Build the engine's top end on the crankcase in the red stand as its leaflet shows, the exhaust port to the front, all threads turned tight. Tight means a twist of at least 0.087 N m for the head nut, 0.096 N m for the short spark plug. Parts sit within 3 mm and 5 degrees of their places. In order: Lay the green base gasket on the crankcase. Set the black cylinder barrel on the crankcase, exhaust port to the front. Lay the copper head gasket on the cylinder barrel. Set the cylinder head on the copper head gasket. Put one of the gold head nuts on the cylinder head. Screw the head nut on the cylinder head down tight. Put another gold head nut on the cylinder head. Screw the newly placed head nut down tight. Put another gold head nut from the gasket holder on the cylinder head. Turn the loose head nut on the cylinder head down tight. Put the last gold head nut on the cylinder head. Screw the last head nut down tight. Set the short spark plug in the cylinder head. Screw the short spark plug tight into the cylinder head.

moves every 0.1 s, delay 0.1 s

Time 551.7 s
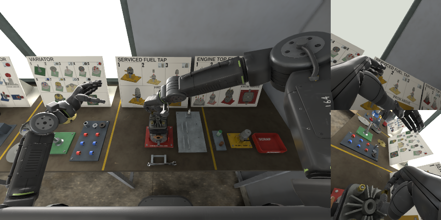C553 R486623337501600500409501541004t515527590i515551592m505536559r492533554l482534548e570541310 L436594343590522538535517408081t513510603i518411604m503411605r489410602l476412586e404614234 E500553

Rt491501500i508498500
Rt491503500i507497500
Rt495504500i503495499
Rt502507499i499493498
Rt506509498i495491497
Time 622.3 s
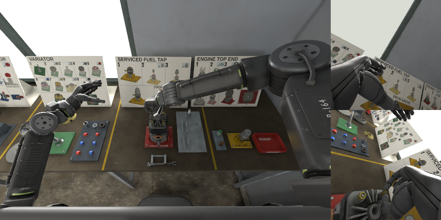C553 R485623337499600499422500562002t511529591i516549593m506538553r491536547l481535543e570545310 L436594343590522538535517408081t513510603i518411604m503411605r489410602l476412586e404614234 E500553

Rt500498500i499503500
Rt501495500i500506500m500500501r500499501l500500501
Rt502494500i499507499m500499505
Rt502496500i499505499m500498506r500500504l501498504
Rt502498500m500499506r500499504l501497504
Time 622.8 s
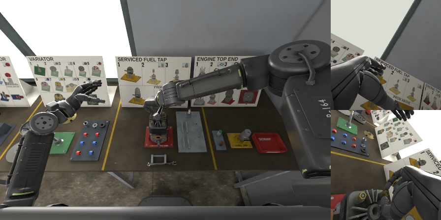C553 R485623337499600499422500563011t512523591i515556592m506537556r491535548l481535543e570545310 L436594343590522538535517408081t513510603i518411604m503411605r489410602l476412586e404614234 E500553

Rt502500500m500500505r500499506l501499504
Rl500500503
Ri500499500r500500504
Rr500500502
Rl501500501
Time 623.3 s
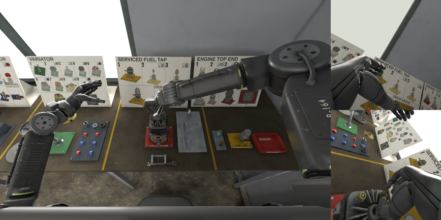C553 R485623337499600499422500563012t514522591i514556592m506537562r491534555l482533549e570545310 L436594343590522538535517408081t513510603i518411604m503411605r489410602l476412586e404614234 E500553

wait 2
R502500499501495500500
R503501499501488500500
R503501500501482500500
R502500500500479500500e495489500
R501499500500478500500e496493500
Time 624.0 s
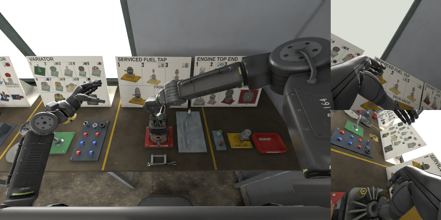C553 R486624337500600499414500550012t514522591i514556592m506537562r491534555l482533550e570543310 L436594343590522538535517408081t513510603i518411604m503411605r489410602l476412586e404614234 E500553

R501499500500478500500
R501499500501478501500
R500499500501478501500
R500499499501483501500
hold
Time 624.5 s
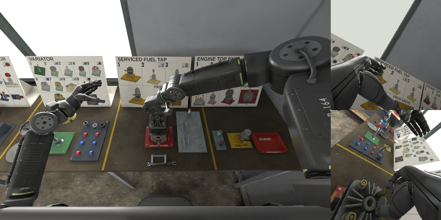C553 R486623337500600500404500527012t514522591i514556592m506537562r491534555l482533550e570543310 L436594343590522538535517408081t513510603i518411604m503411605r489410602l476412586e404614234 E500553

R501499498
Rt500503500i500497500
Rt500505500i500495500
hold
Ri500495500
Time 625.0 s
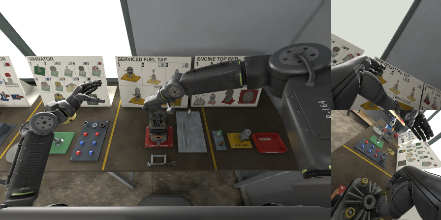C553 R486623337500600500402500520007t514525591i515553592m506537562r491534555l482533550e571546310 L436594343590522538535517408081t513510603i518411604m503411605r489410602l476412586e404614234 E500553

Rt500502500i500495500
Ri500495500
Rt500502500i500500499
Rt500503500
Rt500504500
Rt500500499
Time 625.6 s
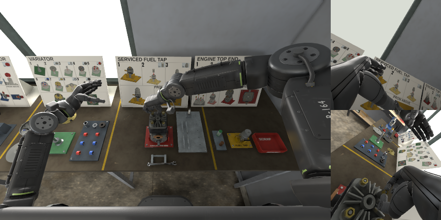C553 R486623337500600500402500520000t514530591i515550591m506537562r491534556l483533550e571546310 L436594343590522538535517408081t513510603i518411604m503411605r489410602l476412586e404614234 E500553

Rt501508495i502491496m500500499r500500499l500500499
Rt503517489i504483490m500500497r500500497l500500498
Rt504522484i505478484
Rm500500497l500500498
Rt504523483i505478483m500500497r500500498l500500498
Rr500500498
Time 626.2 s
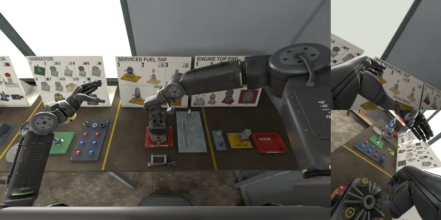C553 R486623337500600500402500520000t514531591i515549592m506537558r491534553l482533547e571546310 L436594343590522538535517408081t513510603i518411604m503411605r489410602l476412586e404614234 E500553

R501500499500501500500m500500497r500500498l501501498
R501500498500506500500
R501500498500512500500m500500498r500500498l500501498
R501500498499516500500e495487500
R502500498499518500500m500501498r500501498l500500498
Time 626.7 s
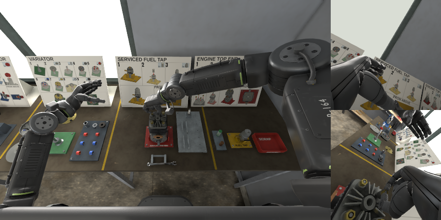C553 R486623337500600500404500527000t514531591i516549592m506537555r492534550l482534544e571544310 L436594343590522538535517408081t513510603i518411604m503411605r489410602l476412586e404614234 E500553

R502500498499519500500
R502500498500520500500
R502500498500520500500
R502500499500520500500r500501499l500501500
R502500499500520500500
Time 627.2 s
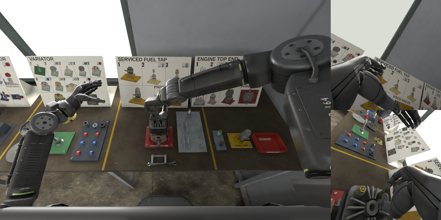C553 R486623337499600499415500552000t512531591i516549592m506538553r492535548l482534543e571544310 L436594343590522538535517408081t513510603i518411604m503411605r489410602l476412586e404614234 E500553

R502500499500520500500
R502500500501515500500
hold
hold
R502500499500502500500
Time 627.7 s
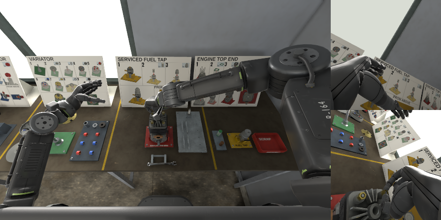C553 R486623337499600500425500566000t511531591i516549592m506538553r492536548l482535543e572547310 L436594343590522538535517408081t513510603i518411604m503411605r489410602l476412586e404614234 E500553

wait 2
Rt506518488i503482487
Rt503507497i501493497
Rt500499500i500501500
Rt500498500
R501500499t500498500i500502500
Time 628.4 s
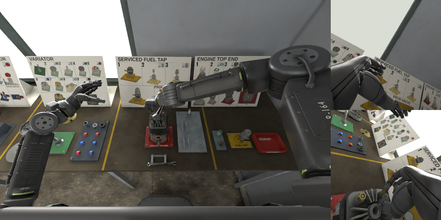C553 R486623337499600500426500567000t511531591i516549592m506538553r492536548l482535543e572547310 L436594343590522538535517408081t513510603i518411604m503411605r489410602l476412586e404614234 E500553

Rt500497500i499502500
Rt500494500i499505500m500500501r500500501l500499501
Rt502493500i499507499m500499505r500499504l500499503
Ri499504499m500500505r500499503
Rt502498500m500500505r500498503l501499505
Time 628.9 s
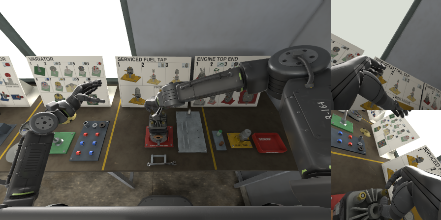C553 R486623337499600500426500567011t512523591i515556592m506537556r492535550l482534545e572548310 L436594343590522538535517408081t513510603i518411604m503411605r489410602l476412586e404614234 E500553

Rm499500505r500498503
Rt501500500l500499503
Rr500500502
Rm500500501l500500501
hold
Rr500501501
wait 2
R501493499r500500501
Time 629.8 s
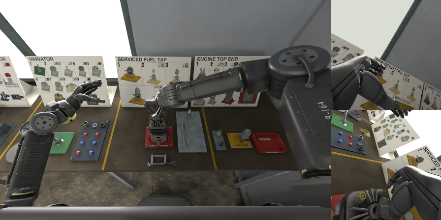C553 R486623337499600500426500567012t514522591i514557592m505537562r492534555l482533550e571548310 L436594343590522538535517408081t513510603i518411604m503411605r489410602l476412586e404614234 E500553

R501486499
R501481499
R501481498
R501485499
Re500490499
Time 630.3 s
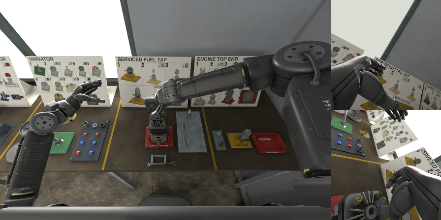C553 R486619337499600500426500567012t514522591i514557592m505537562r492534556l482533550e572545309 L436594343590522538535517408081t513510603i518411604m503411605r489410602l476412586e404614234 E500553

hold
hold
hold
hold
R512495504500502500500t500498500i500501500
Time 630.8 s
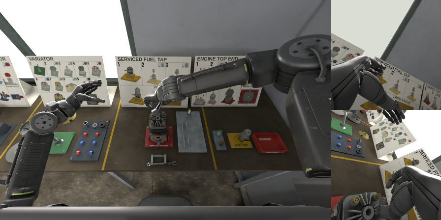C553 R486617337499600500426500567012t514522591i514557592m505537562r492534556l482533550e572542309 L436593343590522538535517408081t513510603i518411604m503411605r489410602l476412586e404614234 E500553

R525491511500504500500
R542490520500506500500
R555494527500508500500
R563500532500508500500e537497485
R567508533500509499500e536499484
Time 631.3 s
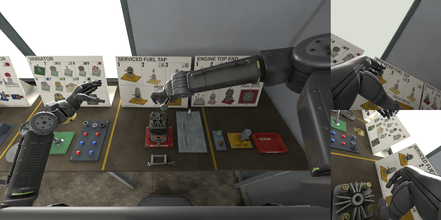C553 R496614342499600500429500570015t514520591i514558592m505537562r492534556l482533550e580540307 L436593343590522538535517408081t513510603i518411604m503411605r489410602l476412586e404614234 E500553

R566516533500509499500e530504486
R564525532500510499500e526512488
R560534530500510500500e520518491
R557541528501510500500
R554546527501509500500e513532495
